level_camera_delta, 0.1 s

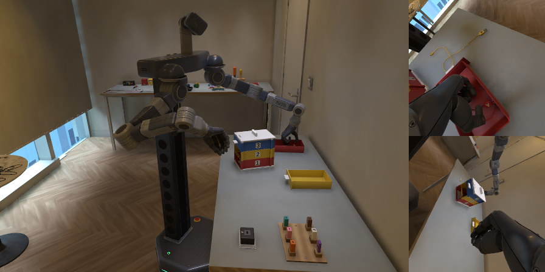R 46 478 1040, 43 90 -8, 43 -13 89, 0, tips 15 42 124, 21 51 126, 5 50 125, -12 51 122, -28 53 109. L 528 703 1610, 37 92 -8, 88 -38 -28, 12, tips 17 -27 107, 17 -66 108, 7 -44 73, -10 -41 63, -21 -38 57. Base. Camera 1570, -1 36 93, 100 4 0

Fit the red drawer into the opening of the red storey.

R500500500t501503499i499497499m500499500r500500500l500501500 L500481499500500500499t500500500i500500500m500500501r500500501l501500501 B500500500
